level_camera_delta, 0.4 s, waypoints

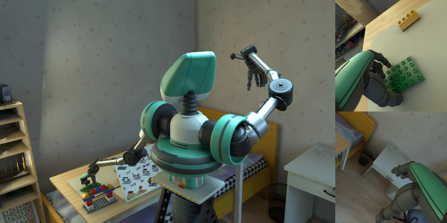R 464 296 1464, 0 100 0, 70 0 72, 96, tips 15 -12 123, 21 106 124, 4 106 125, -13 107 122, -28 104 102. L -558 950 1591, 1 100 1, 82 0 -57, 46, tips 14 -5 123, 15 -89 124, 6 -43 75, -10 -40 66, -21 -39 60. Base. Camera 971, -1 27 96, 100 4 0

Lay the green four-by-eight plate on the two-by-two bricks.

R498500501500500500500 L502506499499500499474t502488483i501512484m500500500r500500499l500500500 B500500500
